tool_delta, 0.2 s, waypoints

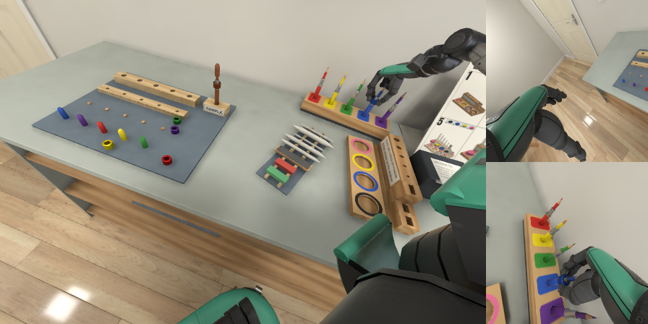R 472 290 554, 13 99 4, -36 1 93, 15, tips 15 32 124, 24 63 126, 6 62 125, -10 40 64, -21 39 57. L -450 -86 94, 0 100 0, 76 0 -65, 96, tips 15 12 123, 21 -106 124, 4 -106 125, -13 -107 122, -28 -104 102. Base. Head -32 39. Camera 1204, 9 76 64, 99 -12 0

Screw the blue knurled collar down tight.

R501502500507500548485t502510496i499492498m500493498r500500497l501501497 L500499500 B500500500 E500500
